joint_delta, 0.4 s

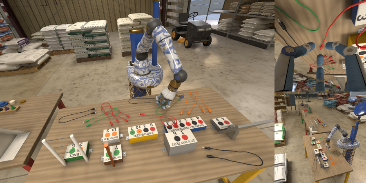R joints -8 39 12 101 -27 59 81, 473 60 121, -16 -33 -93, 72 -69 12, 29, tips 0 -22 147, 20 11 147, -19 11 146. Torso joints 581. Base. Camera 1083 -172 714, -80 9 -60, 15 99 -6

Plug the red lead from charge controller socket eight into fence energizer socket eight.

R518537539520414571216500t500500500i500500500m500500500 B500500500
